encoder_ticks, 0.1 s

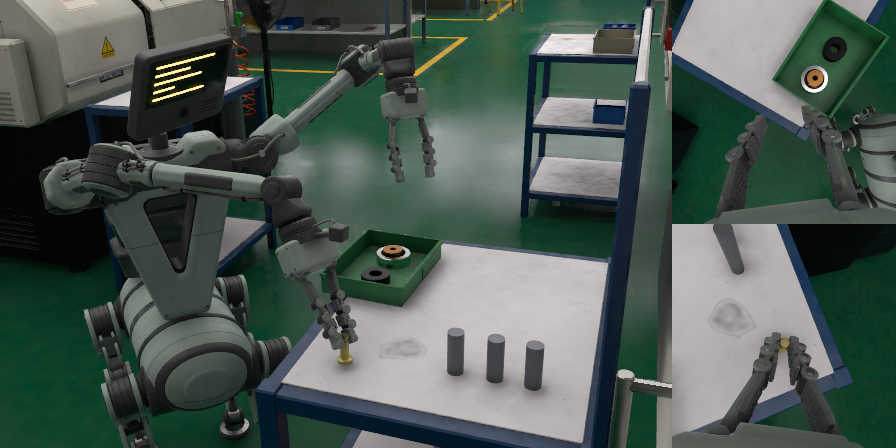R joints 113 -9 -116 42 -72 60 -145, 779 128 51, 53 15 -83, 27 -96 0, 12. L joints 23 120 0 107 121 -84 11, 434 445 161, 34 -2 -94, -6 -100 0, 54. Torso joints 192. Camera 1700 -245 659, -85 35 -39, 39 92 -5
3329,1942,725,2528,1229,2725,401,12,2307,3415,2046,3262,3424,1094,2174,54,192

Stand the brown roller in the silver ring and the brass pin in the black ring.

3348,1934,743,2503,1240,2757,382,0,2309,3415,2045,3262,3424,1094,2174,54,192
